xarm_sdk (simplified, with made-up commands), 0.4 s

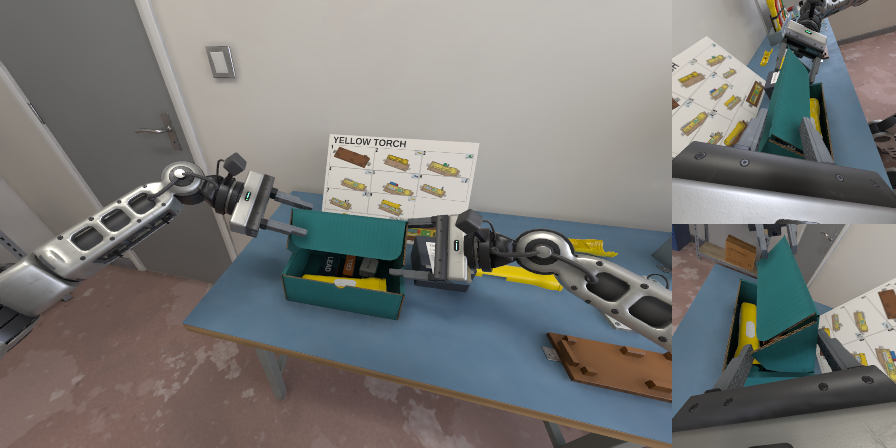R 482 -23 944, 28 88 -40, 80 2 60, 86. L 468 169 993, 26 -88 -39, -87 -4 -50, 46. Base. Camera 125 20 1243, 79 19 -58, 23 -97 0
right.set_servo_cartesian([481.7, -22.9, 944.3, 123.5, -44.1, 137.7])
right.set_gripper_position(663)
left.set_servo_cartesian([467.8, 168.7, 993.1, -127.7, -51.0, -132.4])
left.set_gripper_position(353)
base.move(0.0, 0.0, 0.0)

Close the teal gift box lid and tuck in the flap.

right.set_servo_cartesian([482.8, -70.9, 941.3, 124.2, -42.4, 136.5])
left.set_servo_cartesian([468.2, 168.8, 991.6, -127.9, -50.8, -132.2])
left.set_gripper_position(352)
base.move(-0.2, 0.0, 0.0)
